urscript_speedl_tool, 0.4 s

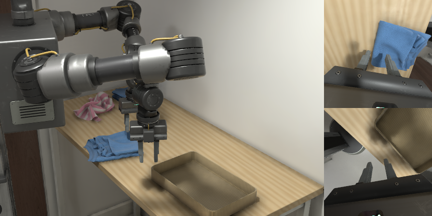R -43 726 1249, 0 100 0, 100 0 6, 34. L -109 790 1588, -4 100 -1, -94 -5 -33, 43. Base. Camera 867, 0 41 91, 100 0 0

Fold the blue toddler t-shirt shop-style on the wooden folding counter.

speedl(in_tool([0.000, 0.000, 0.000, 0.00, 0.00, 0.00]), a=5) # right
rq_move(177) # right
speedl(in_tool([0.013, -0.010, 0.061, -0.01, 0.00, 0.01]), a=5) # left
rq_move(155) # left
set_base([0.000, 0.000, 0.000])
